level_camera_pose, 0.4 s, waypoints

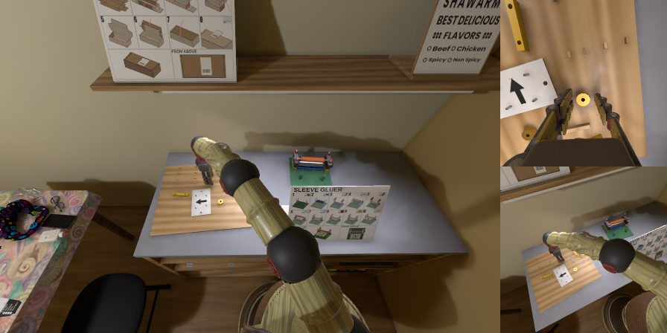R -228 894 606, 0 100 1, 10 -1 100, 47. Base. Camera 931, 0 79 61, 100 0 0
R443723402500600501510499600047 B500500500

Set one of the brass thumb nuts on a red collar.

R443724401500600501509499600007
